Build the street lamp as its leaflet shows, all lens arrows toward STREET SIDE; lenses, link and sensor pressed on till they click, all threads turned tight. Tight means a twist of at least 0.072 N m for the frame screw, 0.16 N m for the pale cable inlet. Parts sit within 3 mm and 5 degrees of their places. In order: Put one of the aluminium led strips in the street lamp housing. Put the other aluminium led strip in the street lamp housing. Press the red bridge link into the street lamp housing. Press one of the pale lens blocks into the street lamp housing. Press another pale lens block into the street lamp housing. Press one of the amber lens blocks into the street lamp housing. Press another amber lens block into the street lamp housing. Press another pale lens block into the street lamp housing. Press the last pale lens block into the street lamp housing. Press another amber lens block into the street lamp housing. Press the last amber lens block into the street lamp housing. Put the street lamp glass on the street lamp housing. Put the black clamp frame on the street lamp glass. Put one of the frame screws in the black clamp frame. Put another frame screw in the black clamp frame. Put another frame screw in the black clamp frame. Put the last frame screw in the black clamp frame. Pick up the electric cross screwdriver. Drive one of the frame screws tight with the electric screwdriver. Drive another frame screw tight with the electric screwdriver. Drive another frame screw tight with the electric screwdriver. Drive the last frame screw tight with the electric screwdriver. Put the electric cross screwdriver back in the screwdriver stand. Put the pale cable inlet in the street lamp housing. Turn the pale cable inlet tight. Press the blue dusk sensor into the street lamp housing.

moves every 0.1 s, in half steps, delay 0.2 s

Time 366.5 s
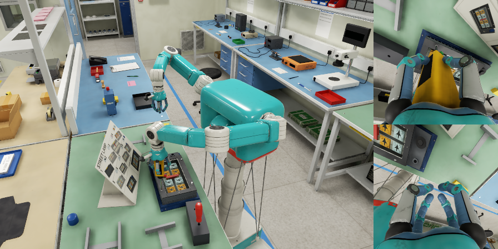C532 R456690597500600500504500600017t500485623i516500623m500515623r485500623e468632668 L461712496499600500400499507035t500526622i524500622m500477622r476500622e524648461

L503516502i459497468m498539471r541497470
Li459497468m498539471r541497470
L504514500i459497468m498540471r541497470
Li459497469m498539472r541497471
Li459497469m498539471r540497471
Li459497469m498540471r541497471
Li459497468m498540471r541497470
Li459497468m498540471r541497470
Li459497469m498539472r541497471
Li459497469m498539472r541497471
Li459497469m498540471r541497471
Li459497469m498540471r541497471
Lt500472484i459497469m498540471r541497471
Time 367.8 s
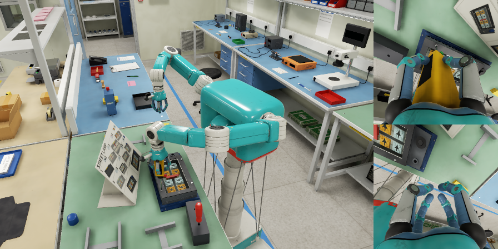C532 R456690597500600500504500600017t500485623i516500623m500515623r485500623e468632668 L461712496499600500400499507035t500526622i524500622m500477622r476500622e524648461

L503514499501500498500i459497468m498539471r541497470
L503510499501496498500i459497468m498539471r541497470
L503508499498496499500i459497469m498540471r541497470
L502506501498496499500i459497469m498540471r541497470
L502500501i459497469m498540471r541497470
L503496499i459497469m498540471r541497470
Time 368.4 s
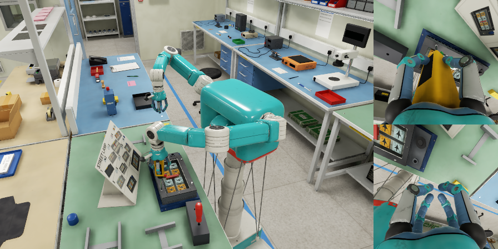C532 R456690597500600500504500600017t500485623i516500623m500515623r485500623e468632668 L461712496499600500400499503035t500526622i524500622m500477622r476500622e524648461

L503492499i459497469m498540471r541496470
L503486499i459497469m498540471r541496470
L502482501i459497469m498540471r541496470
L502482501i459497468m498540470r541496470
Li459496468m498540470r541496469
